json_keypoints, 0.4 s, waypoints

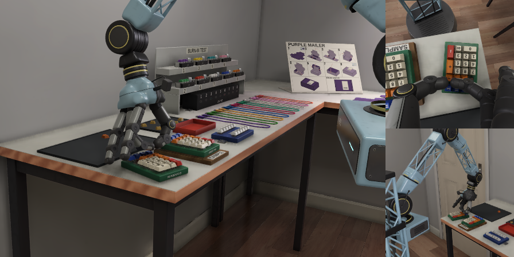R 595 -57 38, -33 17 -93, 48 88 -1, 2, tips 0 -15 157, 30 114 166, 0 11 159, -30 113 166. Camera 286 900 340, 21 -95 -24, -97 -23 4
{"arm": {"points": [634.8, -78.3, 149.6, 589.8, -67.1, 38.3, 600.6, -47.5, 38.2], "thumb": [0.0, -14.8, 156.9], "index": [30.3, 113.8, 166.0], "middle": [0.0, 10.9, 158.7], "ring": [-30.3, 112.9, 166.5]}}

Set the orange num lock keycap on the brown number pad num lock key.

{"arm": {"points": [705.0, -114.3, 153.8, 658.9, -133.4, 43.0, 659.8, -95.3, 42.6], "thumb": [0.0, -21.8, 157.9], "index": [30.3, 126.1, 155.4], "middle": [0.0, 19.8, 159.8], "ring": [-30.3, 124.2, 157.3]}}
